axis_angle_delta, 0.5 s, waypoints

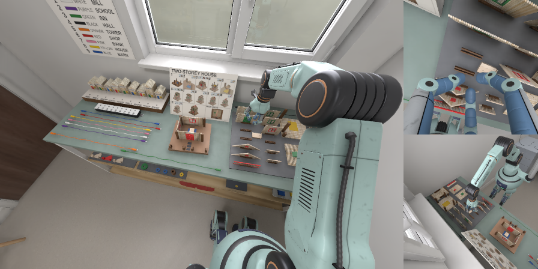R 576 41 887, -1 0 -100, -11 -99 0, 22, tips 0 -19 146, 17 9 146, -17 9 147. Base. Camera 43 224 1478, 53 11 -84, 21 -98 0

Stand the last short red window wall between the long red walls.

position: 2.7 -13.5 -1.8; rotation: 0.00 -0.03 -1.00 21.3; gripper: 2.2; thumb: 0.0 0.0 0.0; index: 0.0 -0.1 0.0; middle: 0.0 0.0 0.0
base: 0.0 0.0 0.0
